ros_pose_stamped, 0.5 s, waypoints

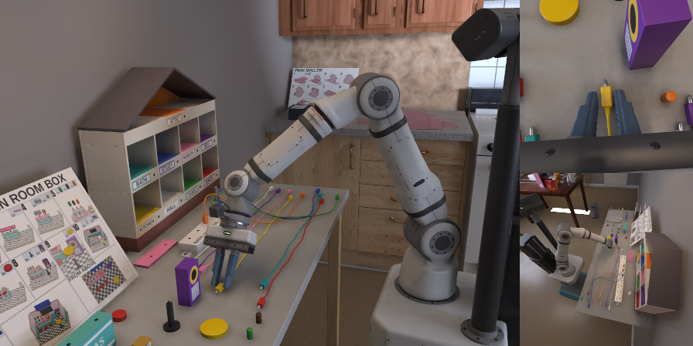R 466 384 18, -3 58 -82, 100 4 0, 19. Base. Camera -14 1152 562, 42 -86 -31, -90 -43 -3
pose: {position: {x: 0.4657, y: 0.3838, z: 0.0175}, orientation: {x: -0.659, y: -0.689, z: -0.208, w: 0.219}}
gripper: {position: 0.0187}
base: {forward: 0.0000, left: 0.0000, turn_left: 0.000}

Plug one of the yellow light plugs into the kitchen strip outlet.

pose: {position: {x: 0.4656, y: 0.3838, z: 0.0177}, orientation: {x: -0.659, y: -0.689, z: -0.208, w: 0.219}}
gripper: {position: 0.0000}
base: {forward: -0.0002, left: 0.0000, turn_left: 0.000}
